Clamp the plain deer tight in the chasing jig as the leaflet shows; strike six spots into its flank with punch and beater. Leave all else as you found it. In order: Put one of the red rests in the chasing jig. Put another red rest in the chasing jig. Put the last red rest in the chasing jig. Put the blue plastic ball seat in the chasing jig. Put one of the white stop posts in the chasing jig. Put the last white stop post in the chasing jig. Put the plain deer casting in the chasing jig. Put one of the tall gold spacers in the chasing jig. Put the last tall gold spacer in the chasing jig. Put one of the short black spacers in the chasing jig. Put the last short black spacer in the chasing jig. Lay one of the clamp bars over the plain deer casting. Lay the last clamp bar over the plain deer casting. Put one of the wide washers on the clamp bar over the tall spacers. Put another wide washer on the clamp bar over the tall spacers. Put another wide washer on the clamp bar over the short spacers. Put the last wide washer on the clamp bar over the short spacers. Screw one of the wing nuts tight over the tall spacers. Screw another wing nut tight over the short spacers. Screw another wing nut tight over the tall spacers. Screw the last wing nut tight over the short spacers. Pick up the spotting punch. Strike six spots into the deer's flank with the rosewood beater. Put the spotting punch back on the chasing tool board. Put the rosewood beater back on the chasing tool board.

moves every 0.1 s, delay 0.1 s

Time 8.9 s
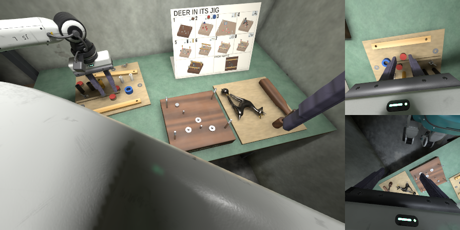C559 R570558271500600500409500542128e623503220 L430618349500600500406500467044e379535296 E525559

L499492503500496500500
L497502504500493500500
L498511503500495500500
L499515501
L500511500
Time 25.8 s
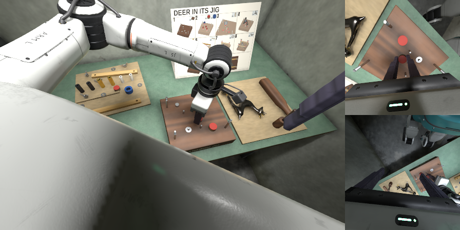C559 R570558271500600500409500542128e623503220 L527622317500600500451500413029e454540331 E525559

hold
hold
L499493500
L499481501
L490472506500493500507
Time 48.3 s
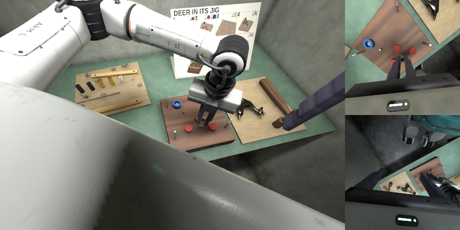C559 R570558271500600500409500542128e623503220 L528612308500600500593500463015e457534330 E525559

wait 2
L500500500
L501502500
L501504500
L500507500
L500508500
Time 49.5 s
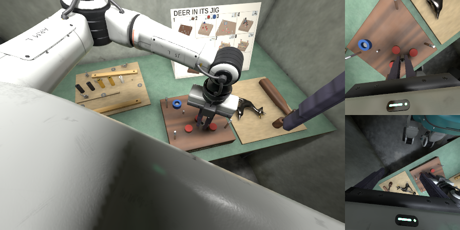C559 R570558271500600500409500542128e623503220 L528618308500600500593500463015e458538330 E525559

hold
L500500500
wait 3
L500500500500500500510
L500500500500500500508
hold
hold
L500496500
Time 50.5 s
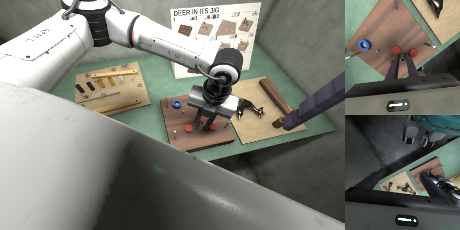C559 R570558271500600500409500542128e623503220 L528618308500600500593500463025e458538330 E525559

L500485501
L494477505500500500507
L481476514
L468479524
L458482531
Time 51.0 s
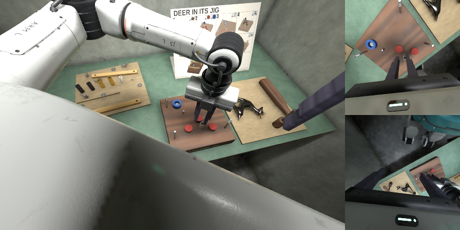C559 R570558271500600500409500542128e623503220 L523608312500600500593500463023e448532331 E525559

L453485536500500500500
L451488537
L451492537
L451496538
L450501538e456499485
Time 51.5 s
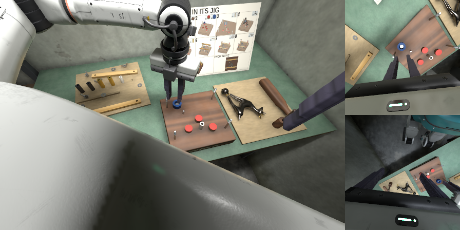C559 R570558271500600500409500542128e623503220 L497602332500600500593500463030e419530327 E525559

L450506538e461501484
L451509538e467502484
L451512538
L451513537
L451513537
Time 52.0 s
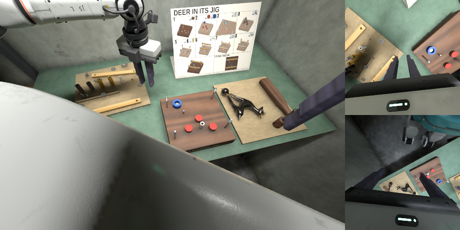C559 R570558271500600500409500542128e623502220 L470605352500600499593500463030e401532318 E525559

L451513537
L452512538
L453513536
L457513533
L465514526e500501500
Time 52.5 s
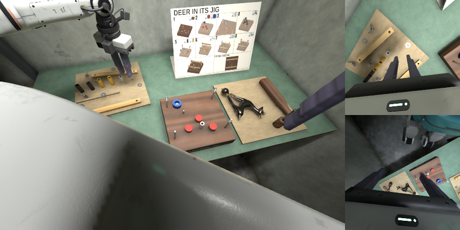C559 R570558271500600500409500542128e623502220 L443613372500600499593500463030e396535315 E525559

L481517516
L494517507
L499510501
L500502500
hold
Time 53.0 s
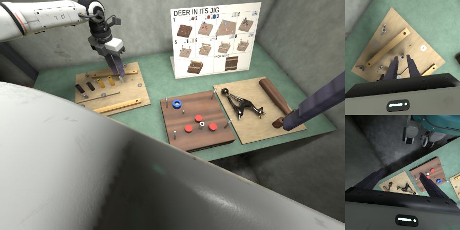C559 R570558271500600500409500542128e623503220 L436620378500600500593500463030e397536315 E525559

hold
L500507500
L500514500
L500517500
L500515501
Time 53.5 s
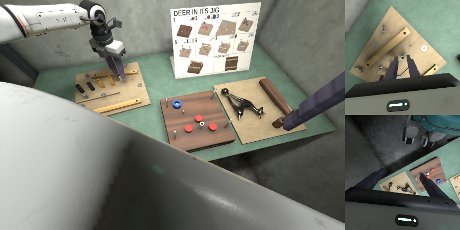C559 R570558271500600500409500542128e623503220 L436624378500600500593500463030e398538316 E525559

L500509500
hold
hold
L500500500500500500470
hold
hold
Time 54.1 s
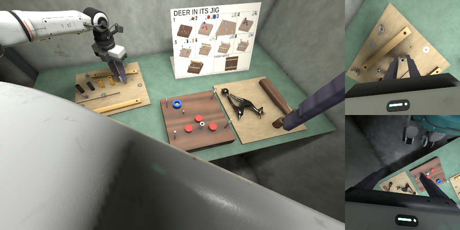C559 R570558271500600500409500542128e623503220 L436627378500600500593500463030e398539316 E525559

hold
hold
hold
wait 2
L501488499
L504478497
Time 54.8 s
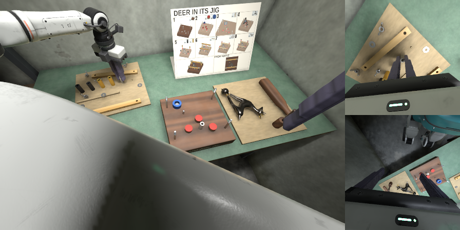C559 R570558271500600500409500542128e623503220 L436625378500600500593500463015e398538316 E525559

L517475489
L530477479
L540478472
L545479468
L546479467e509492507
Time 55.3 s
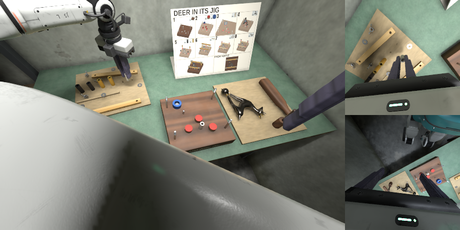C559 R570558271500600500409500542128e623503220 L453612366499600501593501463015e398535316 E525559

Re500498500 L546480467e513491509
L547480467e517491511
L547480467
L546479467
L547480467
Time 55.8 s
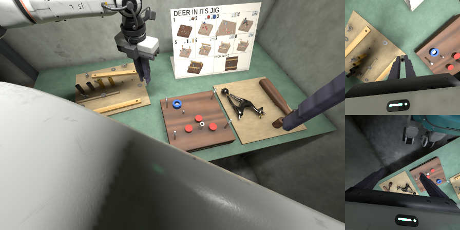C559 R570558271500600500409500542128e623503220 L478601348499600500593501463015e408530322 E525559

L548484467
L548490466
L548500466500499499500e542496513
L546511467e542498510
L538524473e537507508
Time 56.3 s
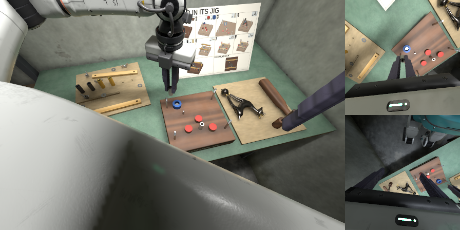C559 R570558271500600500409500542128e623503220 L504599330499600501593501464015e429527330 E525559

L528531481
L516529490
L506525496
L502513499
hold
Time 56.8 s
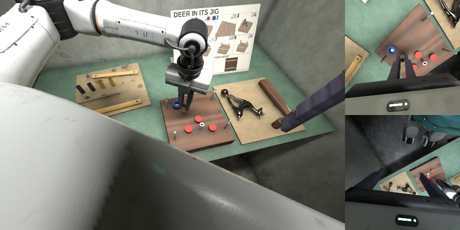C559 R570560271500600500409500542128e623503220 L512613324500600500593500464015e438535331 E525559

hold
hold
L499500501
L499501502
L500504501
L500507500
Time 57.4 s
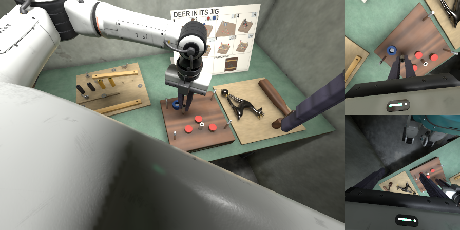C559 R570559271500600500409500542128e623503220 L512613325500600500593500464015e438536331 E525559

L500508500
L500509500
L500510500
L500509500
L500506500
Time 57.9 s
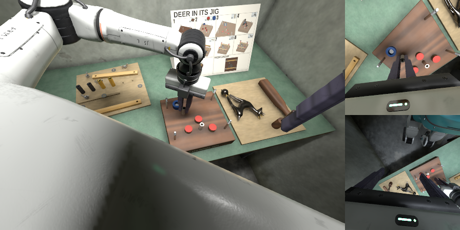C559 R570559271500600500409500542128e623503220 L512618325500600500593500464015e438538331 E525559

hold
hold
L500501500500500500510
L500501500500500500508
hold
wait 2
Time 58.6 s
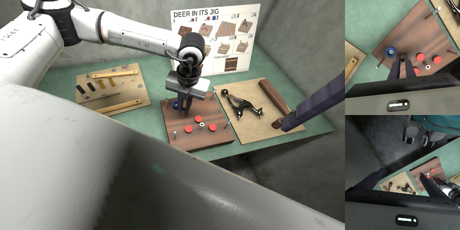C559 R570560271500600500409500542128e623503220 L512619325500600500593500464023e438538331 E525559

hold
L500493500
L499481500
L492471504500500500511
L480464511
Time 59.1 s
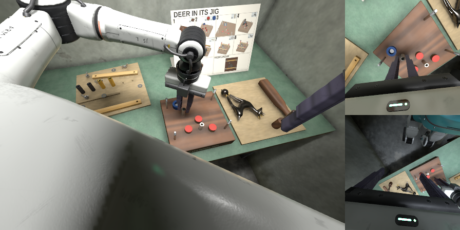C559 R570560271500600500409500542128e623503220 L511612325500600500593500464023e436535331 E525559

L466468519
L455481526
L448494530
L446500530
L446504530e458500481
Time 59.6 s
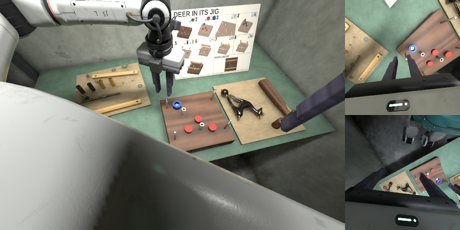C559 R570559271500600500409500542128e623503220 L487603339501600500593499464034e412532325 E525559

L446507530e462501480
L446509530e468501480
L447510530
L447509531
L446509530
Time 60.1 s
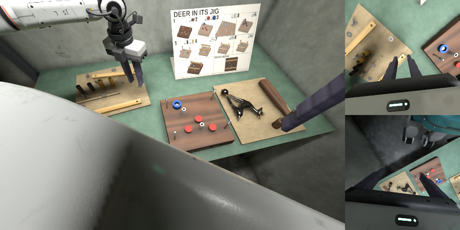C559 R570559271500600500409500542128e623503220 L457608355501600500593499464034e395533314 E525559

L447509530
L447509530
L449509529
L453510526
L465512520
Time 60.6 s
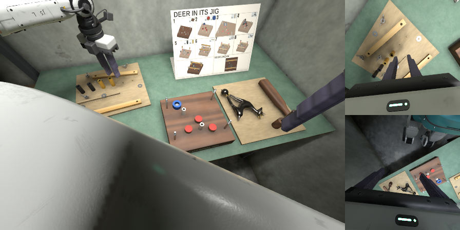C559 R570559271500600500409500542128e623503220 L429613371501600499593499464034e389535308 E525559

L482517511
L495515504
L499508501
hold
hold
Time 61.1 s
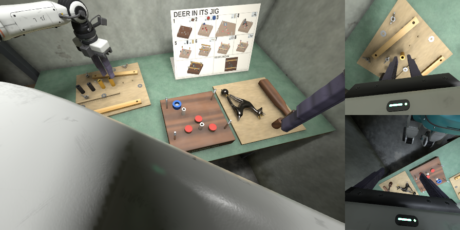C559 R570559271500600500409500542128e623503220 L424618374500600500593500464034e389536309 E525559

hold
R501507509500508500484
R503515519500518500500
R505523530500529500500
R507530539500538500500e494502523
R507534543500542500500e492503527
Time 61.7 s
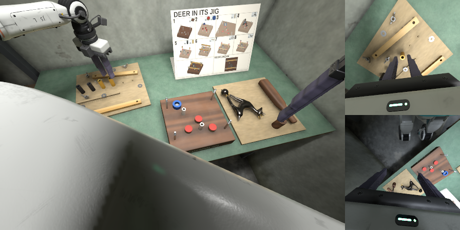C559 R571567281500600500428500569112e621504228 L424618374500600500593500464034e389536309 E525559

R507535545501543500500e490505529
R507535545501544500500
R507535545501545500500
R507537544501544500500
R507538543501544499500
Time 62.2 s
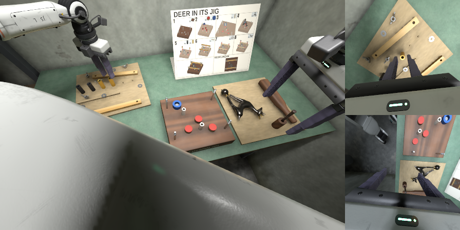C559 R575586305500600499502501600112e615509245 L424618374500600500593500464034e389536308 E525559

R508539542501544499500e482515531
R507539542501544500500e480517530
R507539543502544500500
R507538542501543500500
R506535537501540499500
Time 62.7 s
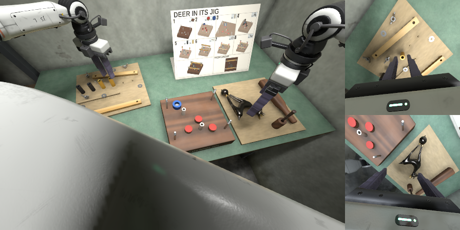C559 R579608328500600499575501566112e602521263 L424618374500600500593500464034e389536308 E525559

R504532531501534499500
R502527519502520500500
R501522508502507500500
R501513503
hold
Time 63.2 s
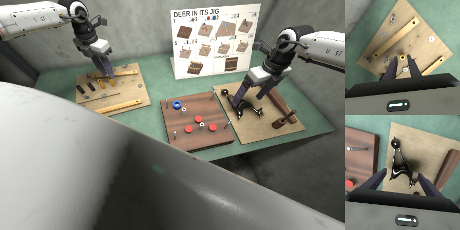C559 R580622339500600500595500531112e595531269 L424618374500600500593500464034e389536309 E525559

L500500500
hold
R500501500
R499509501500499500500
R498517502500497500500
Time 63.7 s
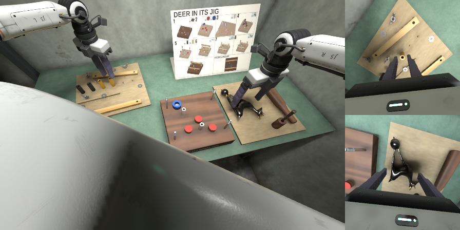C559 R580624340500600500595500532112e594532270 L424618374500600500593500464034e389536309 E525559

R498521501
R499520501
R499512500
R500504500
hold
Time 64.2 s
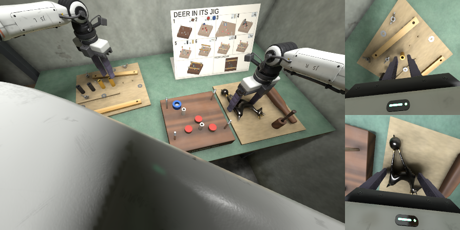C559 R580632340500600500594500534112e592537271 L424618374500600500593500464034e389536309 E525559

R500500500500500500460
R500500500500500500460
R500500500500500500460
R500499500500500500460
R500499500500500500490
R500499500500500500490
R500499500500500500490
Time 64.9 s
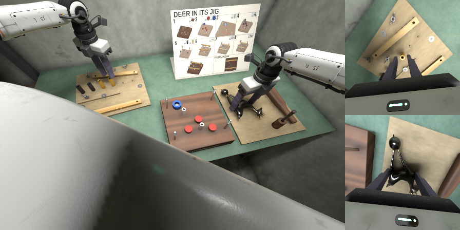C559 R580632340500600500594500534089e592537271 L424618374500600500593500464034e389536308 E525559

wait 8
R500486500
R500472500
R500458501
R499452500
R498448499
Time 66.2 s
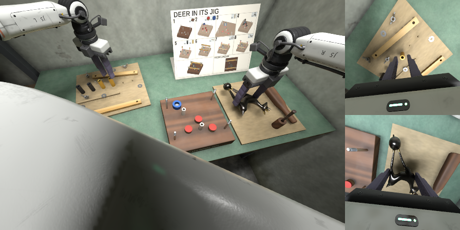C559 R580616340500600501594500534089e595528269 L424618374500600500593500464034e389536308 E525559

R493451497e501470495
R478464491
R462478484
R452488480
R449492479
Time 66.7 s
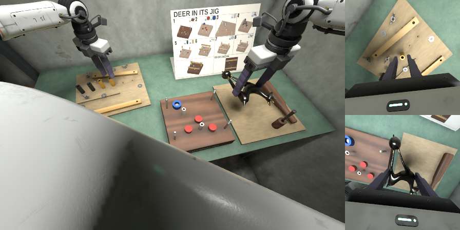C559 R565599334500600501594499534089e595515267 L424618374500600500593500464034e389536308 E525559

R447496479
R446498479
R447500478499501501500
R448503478
R449505480e475493510
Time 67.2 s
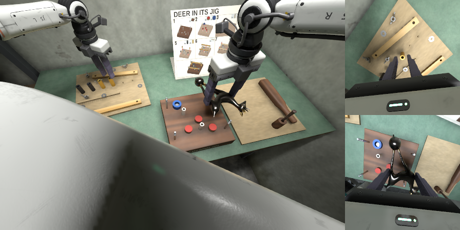C559 R536599322500600500595500533089e586510270 L424618374500600500593500464034e389536308 E525559

R453506482500500500500
R468513487
R483522493
R494525497
R499521499
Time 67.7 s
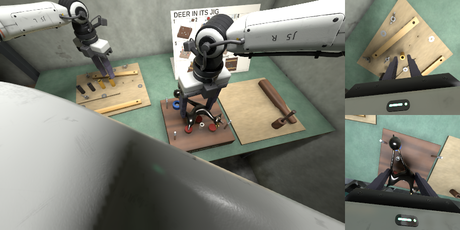C559 R521609316500600500595500532089e577513274 L424619374500600500593500464034e389536308 E525559

R500512500
hold
hold
hold
R501503500499499500500
R502508499498499500500
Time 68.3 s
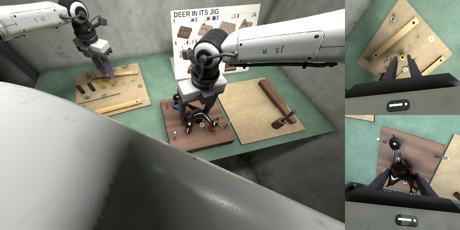C559 R521613316500600499594500533089e576515275 L424619374500600500593500464034e389536309 E525559

R501510499498499500500
R500510500
R500509500
R501506500
R501503500
